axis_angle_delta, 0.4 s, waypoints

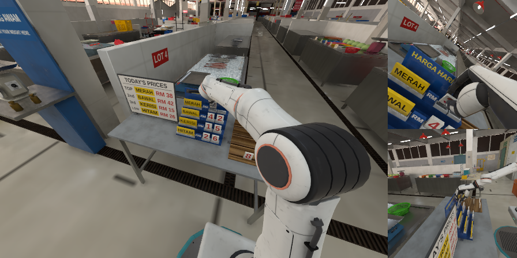R 740 317 216, 36 0 -93, 93 1 36, 3, tips 21 54 176, 34 78 178, 9 79 178, -15 61 80, -31 60 72. Base. Head 20 42. Camera 20 186 637, 70 26 -67, 34 -94 0

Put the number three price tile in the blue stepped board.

position: 0.1 -0.1 -0.2; rotation: 0.57 -0.55 0.60 0.2; gripper: 0.0; thumb: 0.2 1.3 -0.4; index: -0.1 -0.6 -0.2; middle: 0.0 -0.5 -0.2; ring: 0.0 0.1 0.0; little: 0.1 0.0 0.0
base: 0.0 0.0 0.0
head: -0.2 0.0
